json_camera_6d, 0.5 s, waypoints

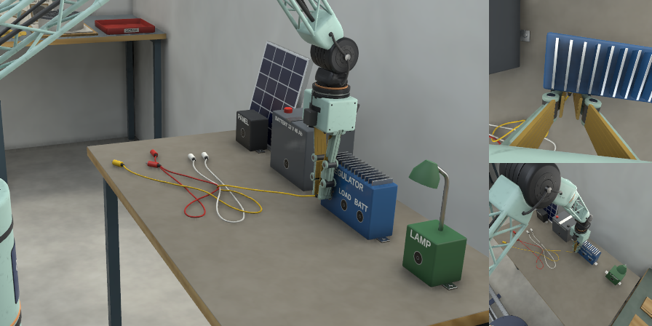R 192 62 1817, -5 94 34, 42 33 -85, 14. Camera 1552, 3 -94 -35
{"arm": {"position": [0.192, 0.062, 1.817], "rotation": [0.909, -0.103, 0.405, 0.415, 0.329, -0.848], "gripper": 0.014}}

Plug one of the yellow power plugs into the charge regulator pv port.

{"arm": {"position": [0.191, 0.063, 1.816], "rotation": [0.907, -0.123, 0.402, 0.420, 0.334, -0.844], "gripper": 0.001}}
